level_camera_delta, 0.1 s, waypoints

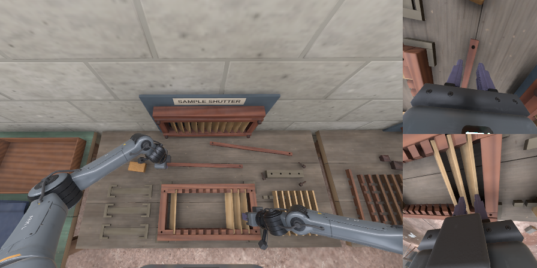R 219 863 -83, -23 97 0, 97 23 0, 23. L -197 887 176, 0 100 0, 1 0 100, 34. Base. Head 0 69. Camera 943, 0 93 36, 100 0 0

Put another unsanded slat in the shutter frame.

R602495494500500491500 L500499500500500500500 B500500500 E502500
